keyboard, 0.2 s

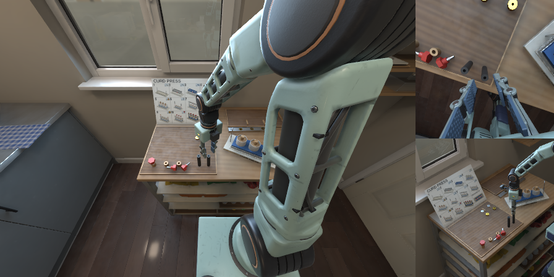R 4 541 387, 1 100 1, 81 -1 58, 40. Base. Camera 1561, 0 76 65, 100 0 0

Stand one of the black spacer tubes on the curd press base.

> f9 w1
